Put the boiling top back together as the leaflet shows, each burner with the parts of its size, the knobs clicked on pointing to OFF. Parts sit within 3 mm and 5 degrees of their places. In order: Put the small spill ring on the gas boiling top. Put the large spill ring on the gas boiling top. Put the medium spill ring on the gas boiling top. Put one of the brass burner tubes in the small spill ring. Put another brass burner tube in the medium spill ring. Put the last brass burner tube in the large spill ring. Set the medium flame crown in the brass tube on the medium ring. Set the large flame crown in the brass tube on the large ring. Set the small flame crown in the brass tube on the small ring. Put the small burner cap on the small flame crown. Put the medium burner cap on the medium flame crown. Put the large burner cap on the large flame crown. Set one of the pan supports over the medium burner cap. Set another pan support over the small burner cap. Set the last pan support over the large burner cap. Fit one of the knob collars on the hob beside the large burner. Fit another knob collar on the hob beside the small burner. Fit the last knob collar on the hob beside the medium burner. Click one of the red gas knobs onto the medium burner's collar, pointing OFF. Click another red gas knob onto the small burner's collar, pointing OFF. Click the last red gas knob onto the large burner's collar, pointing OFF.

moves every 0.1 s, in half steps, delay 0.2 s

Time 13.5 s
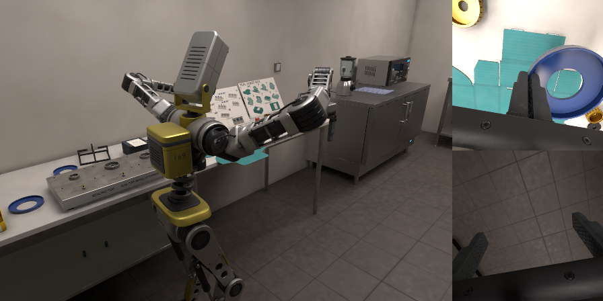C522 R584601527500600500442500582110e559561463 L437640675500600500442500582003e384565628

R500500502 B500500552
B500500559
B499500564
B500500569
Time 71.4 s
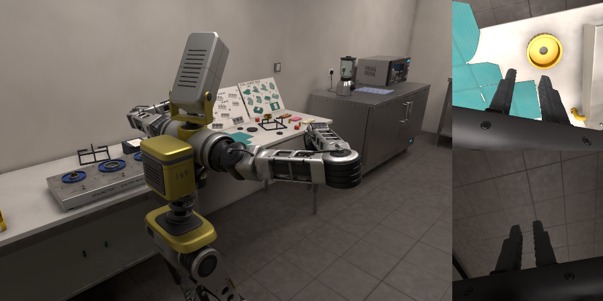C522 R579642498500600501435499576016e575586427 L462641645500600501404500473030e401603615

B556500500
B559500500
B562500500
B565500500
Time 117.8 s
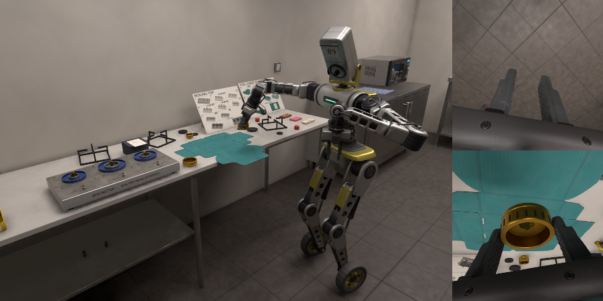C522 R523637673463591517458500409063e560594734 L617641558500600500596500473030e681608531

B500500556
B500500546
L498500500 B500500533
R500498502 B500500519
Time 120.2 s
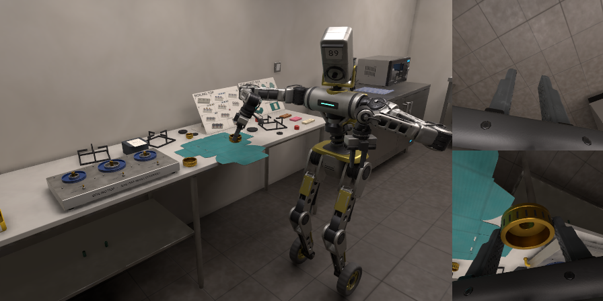C522 R506637622459591507483500401063e523594688 L627641535500600500600500499030e693608523

B561500499
B565500499
B567500499
B569500499
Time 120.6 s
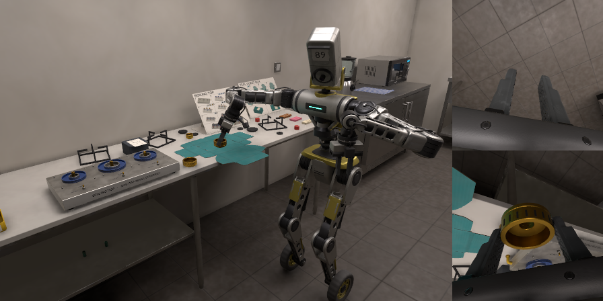C522 R486637606460591507483500402063e502594672 L606641519500600500600500499030e671608506

B570500498
B571500498
B571500499
B570500499
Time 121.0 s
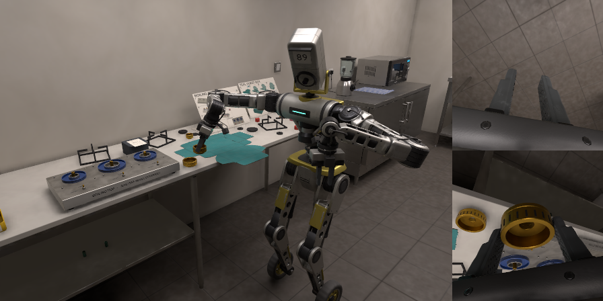C522 R464637590460591507482500402063e484594657 L585641502500600500600500498030e653608491

B568499499
B566499499
B564500499
B561501499
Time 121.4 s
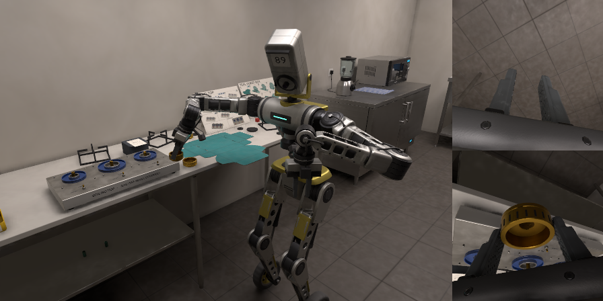C522 R437637569460591507482500402063e454594634 L557641480500600500600500498030e622608467

B557500499
B553500499
B548500499
B543500499
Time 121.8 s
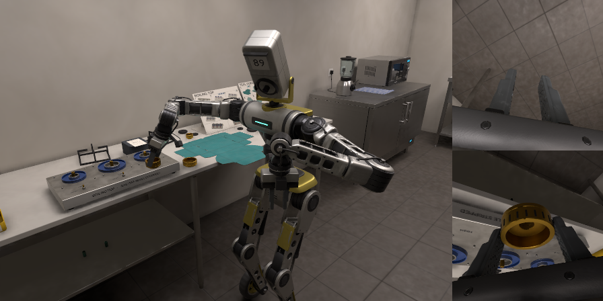C522 R416637552460591508482500402063e434594618 L535641464500600500600500498030e601608451

B537500500
B531500500
B525500499
B518500499
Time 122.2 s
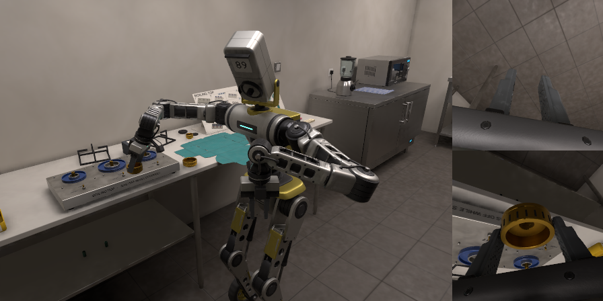C522 R401637541460591508481500402063e421594608 L521641453500600500600500498030e587608441

B511500500
hold
B501500495
B500500486
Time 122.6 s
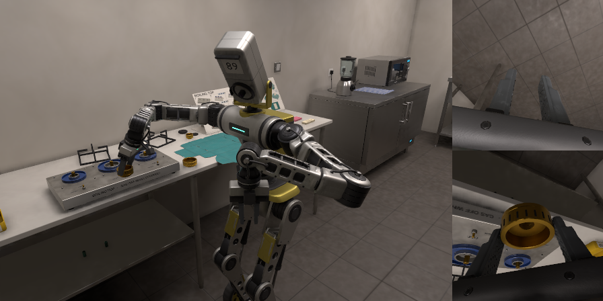C522 R396637537460591508481500402063e417594605 L515641448500600500600500497030e583608437

B500500475
R500500502 L498500500 B500500464
B500500455
B501500447
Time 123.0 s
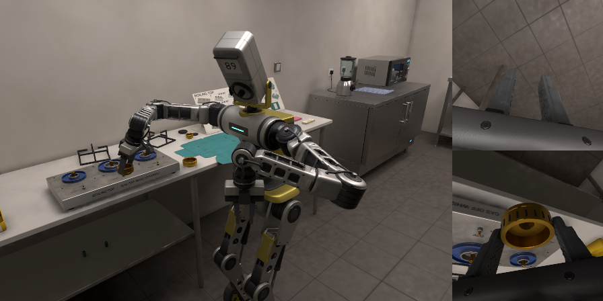C522 R395637545460591510476500403063e420594613 L509641450500600500600500492030e574608434

R500498502 B501500439
L498500500 B500500433
R500498502 B500500428
B500500425
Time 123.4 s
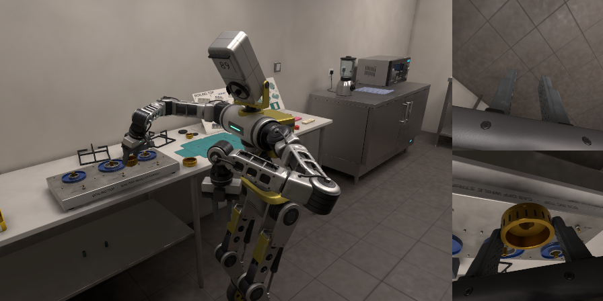C522 R394637570463591517459500409063e432594634 L490641455500600500597500475030e550608429

B500500423
L500500502 B500500423
B500500424
B500500427
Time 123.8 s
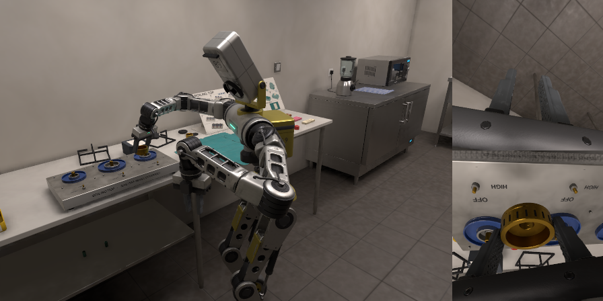C522 R400637598467591524442500419063e447594651 L470641467500600500590500456030e527608428

B500500431
B500500437
B500500444
L502500498 B500500453
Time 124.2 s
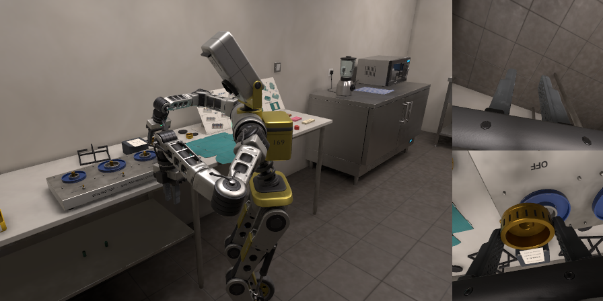C522 R414637631474591531423500436063e476594671 L449641486500600500576500435030e491608435

R500498498 B500500462
B500500471
L500500498 B500500481
R498500498
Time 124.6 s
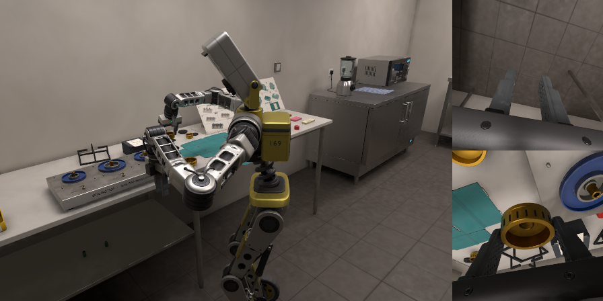C522 R425637646478591535415500447063e490594677 L440641498500600500566500425030e477608441

hold
hold
hold
R500498500
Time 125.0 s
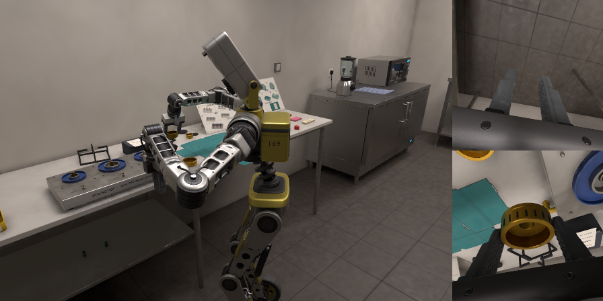C522 R427637648479591535414500449063e491594677 L439641500500600500564500423030e475608442

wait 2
R478502492500494500500
R452506482500486500500
R426510474500480500500
R410512467500476500500
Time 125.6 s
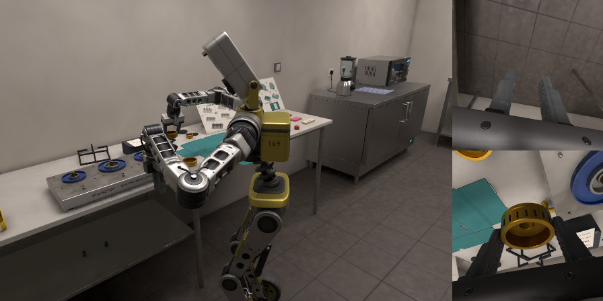C522 R423638647478591534416500446063e488594675 L439641500500600500564500423030e475608442

R404512465500474502500
R404512465500474502500
R416514469502476502500
R432516474502480502500
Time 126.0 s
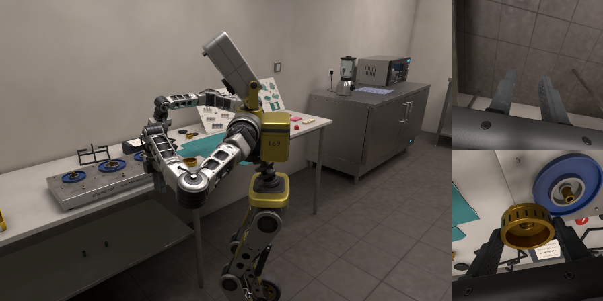C522 R404641640473591530427500432063e476595664 L439641500500600500564500423030e475608442

R454518484500488502500
R474516492500492502500
R490508496
R498502498
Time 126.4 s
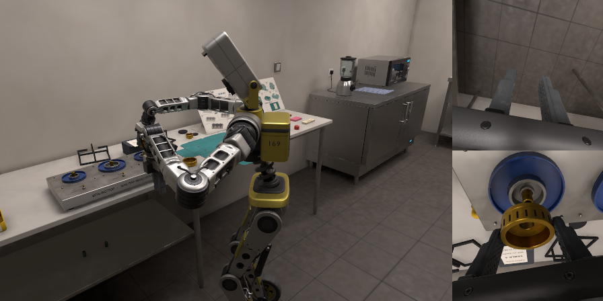C522 R391644635469591527435500424063e470597657 L439641500500600500564500423030e475608442

hold
hold
R502514500
R504530500
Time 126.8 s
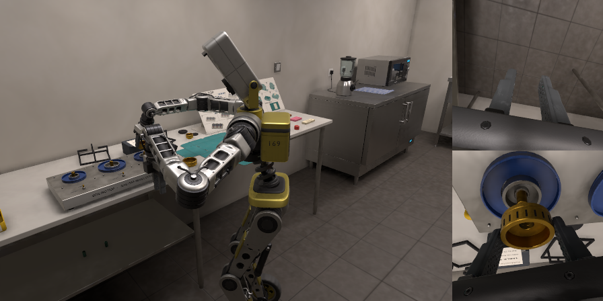C522 R390646635468591526437500423063e470597656 L439641500500600500564500423030e475608442

R504530500
R502522500
R500520500
R500520500
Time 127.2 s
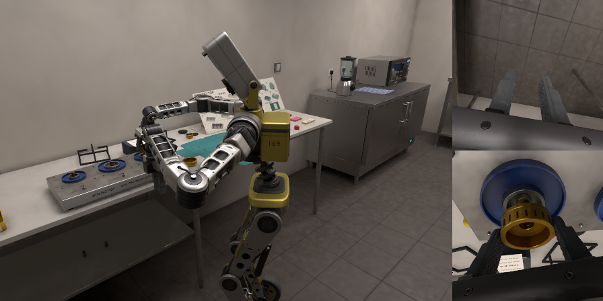C522 R390651635468591526437500423063e470600657 L439641500500600500564500423030e475608442

R500520500
R500518500
R500510500
hold
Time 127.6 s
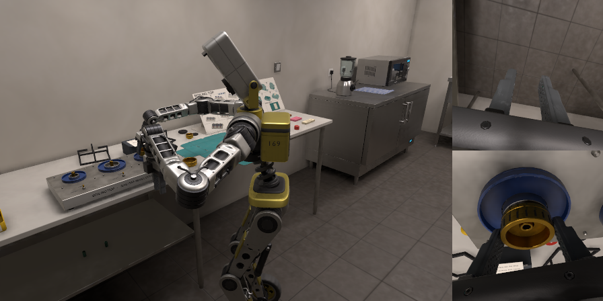C522 R390657635468591526437500423063e470602657 L439641500500600500564500423030e475608442

hold
R500502500500500500515
hold
hold
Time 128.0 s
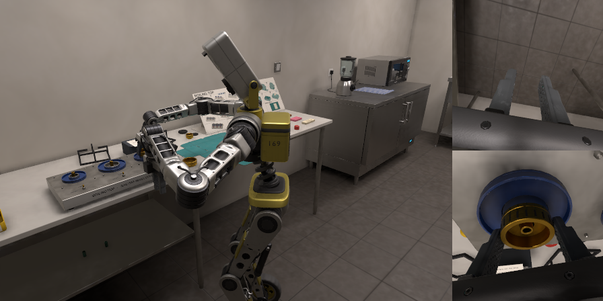C522 R390657635468591526437500423077e470603657 L439641500500600500564500423030e475608442

hold
R500490500
R500472500
R504458500498500498518
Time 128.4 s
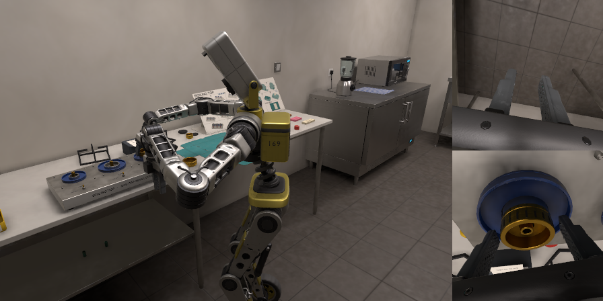C522 R390657635468591526437500423078e470602657 L439641500500600500564500423030e475608442

R508456500
R522466500498496496500
R548486500494492492500
R570502502490488488500
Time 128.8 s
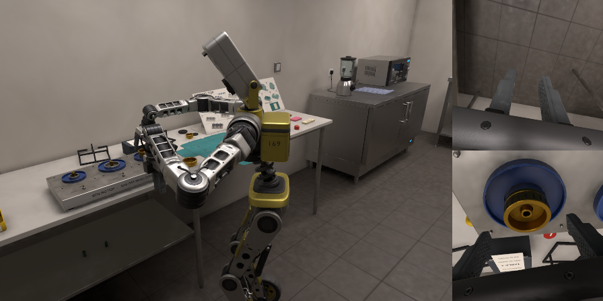C522 R393648635469592525438500422096e471598659 L439641500500600500564500423030e475608442

R586510505490486486500
R596516505490484484500
R600522503488484482500
R600526503488484482500
